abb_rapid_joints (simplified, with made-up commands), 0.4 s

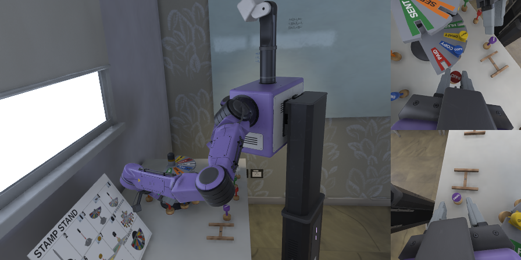R joints 75 -3 67 105 -78 -42 -23, 146 194 94, -46 47 -76, 72 70 0, 49. L joints 134 124 34 113 -42 -109 -64, 290 376 120, -10 -65 -76, -99 16 0, 26. Torso joints 832. Base. Camera -434 1085 730, 59 -74 -31, -79 -60 -7
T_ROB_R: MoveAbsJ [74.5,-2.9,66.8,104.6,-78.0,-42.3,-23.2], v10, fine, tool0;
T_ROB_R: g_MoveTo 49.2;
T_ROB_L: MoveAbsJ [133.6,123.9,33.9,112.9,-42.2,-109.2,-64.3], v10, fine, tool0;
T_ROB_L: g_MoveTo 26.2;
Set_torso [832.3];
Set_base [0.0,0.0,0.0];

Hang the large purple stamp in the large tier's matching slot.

T_ROB_R: MoveAbsJ [69.6,-8.9,63.7,97.2,-80.0,-39.7,-25.0], v150, fine, tool0;
T_ROB_L: MoveAbsJ [141.0,119.5,23.4,113.0,-46.1,-101.2,-63.6], v150, fine, tool0;
T_ROB_L: g_MoveTo 16.6;
